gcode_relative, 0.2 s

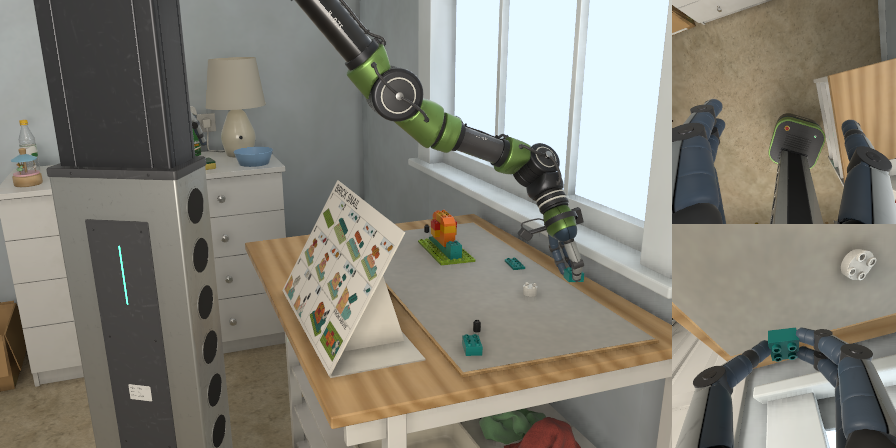R 233 -797 105, 13 -28 -95, 96 29 5, 25, tips 0 -21 144, 12 21 146, -12 21 146. L 475 220 332, 19 10 -98, 19 -98 -6, 126, tips 0 75 145, 12 -74 147, -12 -74 147. Base. Camera -1126 -646 634, 92 24 -30, 24 -97 -4

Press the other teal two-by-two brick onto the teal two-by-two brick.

T1 G91 G1 X23.9 Y22.8 Z0.2 A0.0 B0.0 C8.9 S10.7
